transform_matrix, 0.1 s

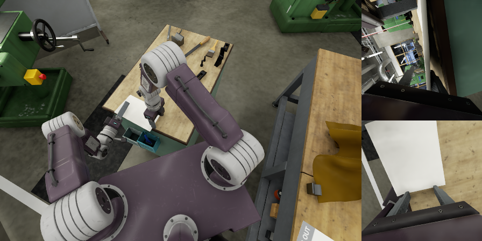R 426 -47 813, 0 0 -100, 70 -71 0, 73. L 544 91 847, 79 -61 -7, 26 44 -86, 46. Camera 1 -21 1618, 42 -15 -89, -34 -94 0
right matrix: 0.712 0.702 0.005 0.426 0.702 -0.712 0.004 -0.047 0.006 0.001 -1.000 0.813; gripper: 0.073
left matrix: -0.557 0.263 0.788 0.544 -0.657 0.441 -0.611 0.091 -0.508 -0.858 -0.072 0.847; gripper: 0.046

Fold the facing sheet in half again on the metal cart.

right matrix: 0.712 0.702 0.004 0.425 0.702 -0.712 -0.003 -0.047 0.001 0.005 -1.000 0.810
left matrix: -0.542 0.273 0.795 0.547 -0.651 0.461 -0.603 0.089 -0.531 -0.845 -0.072 0.848; gripper: 0.006
